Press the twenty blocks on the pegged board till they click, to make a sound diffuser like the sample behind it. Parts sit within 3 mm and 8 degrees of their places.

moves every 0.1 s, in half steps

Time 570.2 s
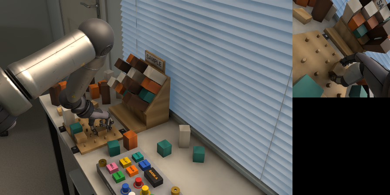C531 R457662459501600501585499553031t513515604i520559605m505559605r491536547e468558413

R499496498t500498500i500502500m500502500
R499482498t500498500i500504500m500503500
R497462497t500497500i500504500m500504500
R499440486500498500500t500494500i500507500m500507500r500499504
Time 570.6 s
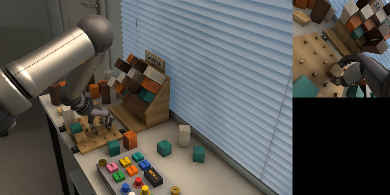C531 R457659458501600501585499553037t513513605i520563605m505562605r491536547e468556412

R499428467t500497500i500504500m500505500
R501434435500496500500t500496500i500505500m500506500r500499504
R507448407500494500500t500498500r500499504
R527464396498492501500t500499500r500499504
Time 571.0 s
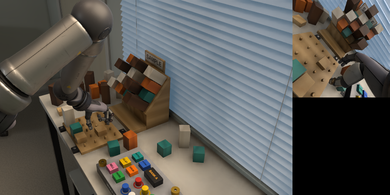C531 R458647446501600501583499555049t513508605i520569605m505570605r491535553e469545402

R549472407498490501500e528464391
R578478447498490501500i500501500
R598482488498490501500r500500501
R603492517500492500500
